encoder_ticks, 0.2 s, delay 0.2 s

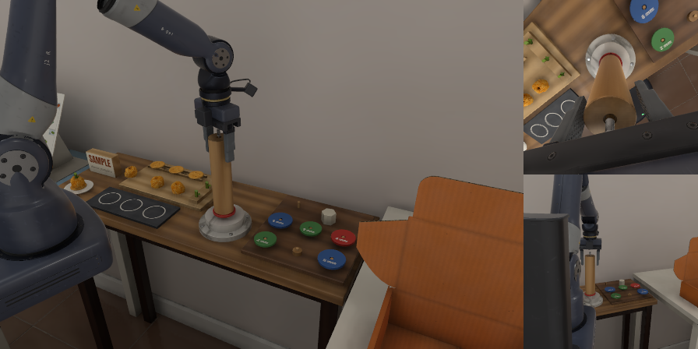R joints 9 28 97 0 55 -9, 460 -63 215, 0 0 -100, 0 -100 0, 64. Torso joints 545. Camera -52 -792 648, 58 65 -49, 74 -67 -2
2151,2369,3148,2049,2675,1945,64,545

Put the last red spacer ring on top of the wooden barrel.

2150,2361,3145,2049,2686,1945,72,545
